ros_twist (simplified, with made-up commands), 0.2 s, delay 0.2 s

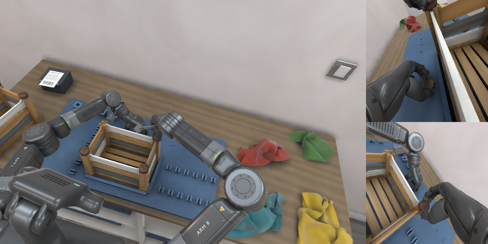R 538 -87 197, -1 3 -100, 87 49 1, 28, tips 14 24 124, 24 66 125, 6 67 125, -10 43 56, -22 41 51. L 600 31 38, -25 -7 -97, -25 97 0, 29, tips 15 -24 124, 24 -67 125, 7 -68 125, -10 -41 64, -21 -40 57. Base. Camera -29 -242 1003, 64 7 -77, 24 -96 11

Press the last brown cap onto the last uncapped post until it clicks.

right_twist: {linear: {x: 0.000, y: 0.000, z: 0.000}, angular: {x: 0.00, y: 0.00, z: 0.00}}
right_gripper: {position: 0.012}
right_thumb: {thumb_x: 0.000, thumb_y: 0.000, thumb_z: 0.000}
right_index: {index_x: 0.000, index_y: 0.000, index_z: 0.000}
right_middle: {middle_x: 0.000, middle_y: 0.000, middle_z: 0.000}
right_ring: {ring_x: 0.000, ring_y: 0.000, ring_z: 0.000}
right_little: {little_x: 0.000, little_y: 0.000, little_z: 0.000}
left_twist: {linear: {x: 0.000, y: 0.002, z: 0.142}, angular: {x: 0.00, y: 0.00, z: 0.00}}
left_gripper: {position: 0.014}
left_thumb: {thumb_x: 0.000, thumb_y: 0.000, thumb_z: 0.000}
left_index: {index_x: 0.000, index_y: 0.000, index_z: 0.000}
left_middle: {middle_x: 0.000, middle_y: 0.000, middle_z: 0.000}
left_ring: {ring_x: 0.000, ring_y: 0.000, ring_z: -0.007}
left_little: {little_x: -0.003, little_y: 0.005, little_z: -0.003}
cmd_vel: {linear: {x: 0.000, y: 0.000}, angular: {z: 0.00}}
